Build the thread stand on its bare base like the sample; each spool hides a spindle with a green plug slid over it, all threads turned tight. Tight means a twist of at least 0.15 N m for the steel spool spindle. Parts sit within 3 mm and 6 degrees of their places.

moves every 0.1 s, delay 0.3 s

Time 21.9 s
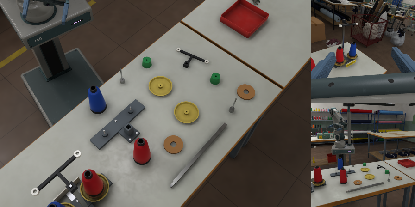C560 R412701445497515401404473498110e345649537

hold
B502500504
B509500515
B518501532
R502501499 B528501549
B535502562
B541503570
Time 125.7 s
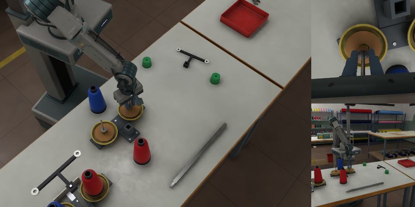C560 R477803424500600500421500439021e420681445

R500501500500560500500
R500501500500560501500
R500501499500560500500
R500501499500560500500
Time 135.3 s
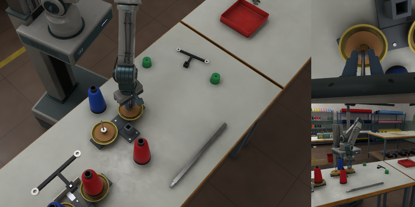C560 R477804424500600500421500438021e474684488

R499498500500440500500
R499499500500439500500
R500499500500439500500
R500500501500440500500
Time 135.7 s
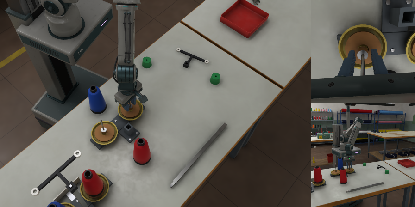C560 R477804424500600499435499424031e472682486

R500500500500440500500
R500500500500440500500
R500500500500440500500
R500499500500440500500
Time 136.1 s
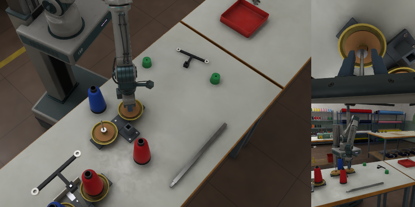C560 R477803424500600499523499403031e464677480

R500499501500440500500
R500500500500440500500
R500500500500440500500
R500500500500440500500
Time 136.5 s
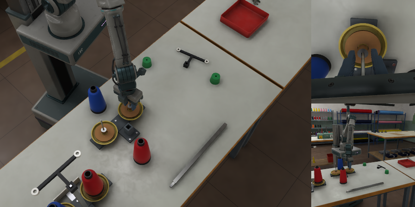C560 R477803424501600500588499452031e457674474

R500500500500440500500
R500500500500440500500
R500500500500440500500
R500500501500440500500
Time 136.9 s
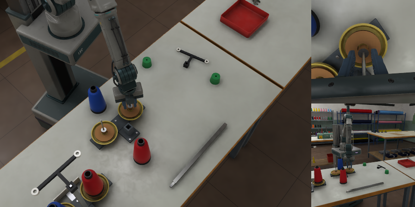C560 R477803424501600500594499534031e449673468

R500500501500440500500
R500500500500440499500
R500500500500441499500
R500500500499441500500
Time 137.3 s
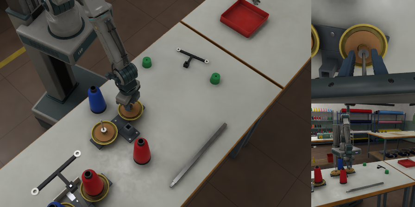C560 R477803424500600501538499593031e442673462

R500499500499440500500
R500500500500440500500
R499500500500440500500
R500500500500440500500
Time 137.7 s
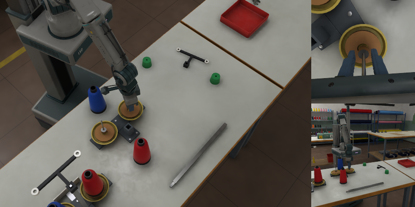C560 R477803424500600501457499590031e435674457

R500500500500440499500
R500501500500440499500
R500502500499440500500
R500501501499448500500
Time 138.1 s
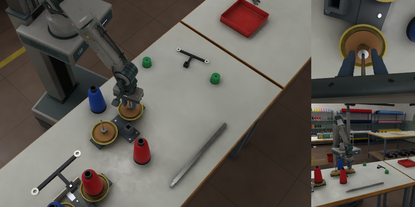C560 R477803424500600500408499538031e428676451

R500501501500487500500
R500501500501530500469
R501500500500555500500
R500500500500560500500
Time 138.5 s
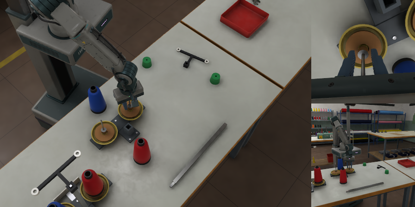C560 R477803424500600500413499450031e422680446

R500500500500561500500
R500500500501560500500
R500500500500560500500
R500500500500560500500
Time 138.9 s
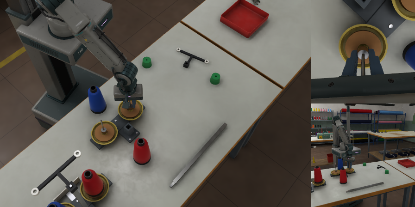C560 R477804424500600500400500505021e426678449

R500500500500560501500
R500500499501560500500
R500500499501560500500
R500500499501560500500
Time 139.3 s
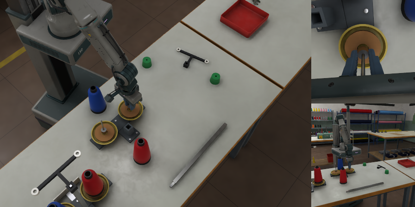C560 R477804424500600500437500577021e434675455

R500500499500560501500
R500500499500560500500
R500500499500560500500
R500500499500560500500
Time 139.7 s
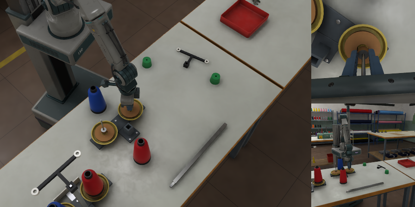C560 R477804424501600501515499599021e441674461

R500500499500560500500
R500500499500560500500
R500500499500560500500
R500500499500560500500
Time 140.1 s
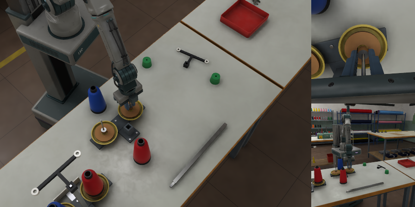C560 R477804424501600500577499563021e448673466

R499500498500560500500
R499500498500560500500
R499500498500560500500
R499500498500560501500
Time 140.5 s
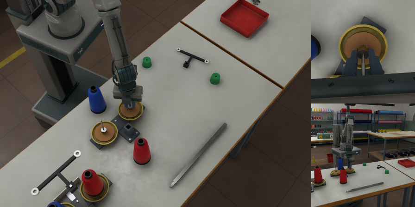C560 R477804425501600500597499475021e455674472

R499500499500560501500
R499500499500560501500e517509514
R499500499500560500500
R499500499500560500500
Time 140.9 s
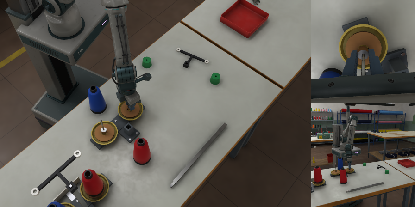C560 R477804424501600500546499411021e462677478

R498500499500560500500
R498500499500557501500
R498500499500537501500
R499500499500516501500
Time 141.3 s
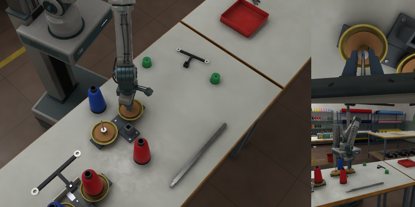C560 R477804424500600500465500406021e469681484

hold
hold
R499499499500476500510
R499499499499452500500
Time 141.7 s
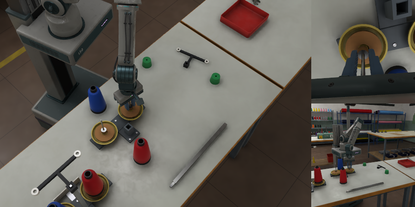C560 R477804424500600500421500438021e474684488

R499498499500439500500
R499499501500439501500
R500499501500440500500
R500500501500440500500
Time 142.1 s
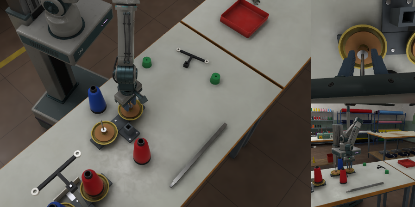C560 R477803424500600500443500418031e471682486

R500500500500440500500
R500500500500440500500
R500500500500440500500
R499499500500440500500
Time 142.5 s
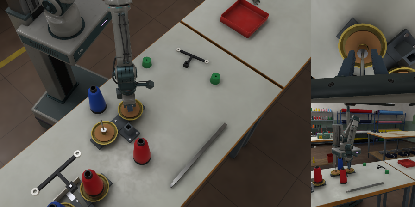C560 R477803424500600500523500403031e464677480

R500499500500440500500
R500500500500440500500
R500500500500440500500
R500500500500440500500
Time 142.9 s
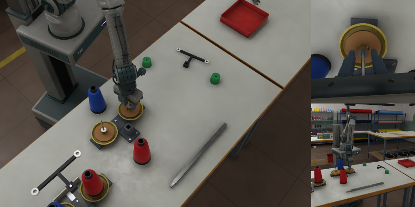C560 R477803424500600500588500452031e457675474

R500500500500440500500
R500500500500440500500
R500500500500440500500
R500500500500440500500
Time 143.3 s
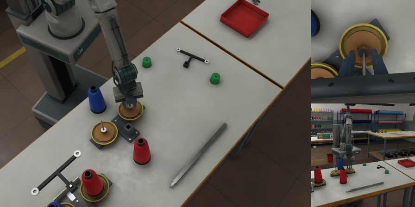C560 R477803424500600500594500534031e449673468

R500500501500440500500
R500500500500441500500
R500500500500441500500
R500500500500440500500
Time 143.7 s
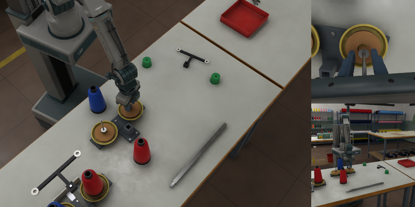C560 R477803424500600500538500593031e442673462

R500500500499440500500
R500500500499440500500
R500500501500440500500
R500500500500440500500
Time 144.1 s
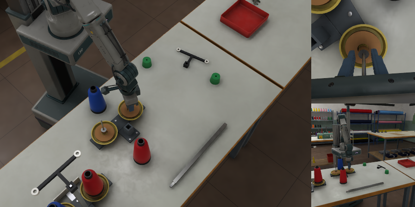C560 R477803424500600501457499590031e435674457

R500500500500440500500
R500501500500440500500
R500502500500440500500
R500501500500448500500
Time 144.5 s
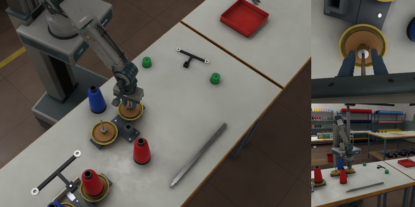C560 R477803424500600500404500528031e428677451

R500501501500487500500
R500500501500530499469
R500500500500555500500
R499500500500560500500
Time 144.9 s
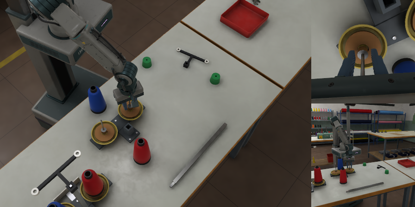C560 R477804424499600500413499450031e421680445

R500500500500561500500
R500500500500560500500
R500500500501560500500
R500500500501560500500
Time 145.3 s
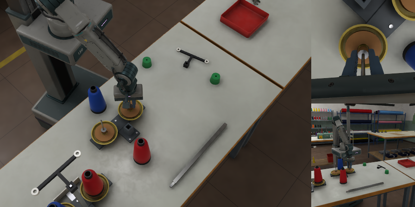C560 R477804424500600500400500505021e426678449

R500500500500560501500
R500500499500560501500
R500500499500560501500
R500500499500560500500
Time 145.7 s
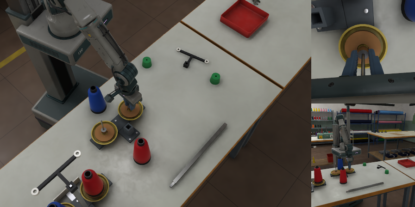C560 R477804424501600500437500578021e433675455

R500500499500560500500
R500500499500560500500
R500500499500560500500
R500500499500560500500
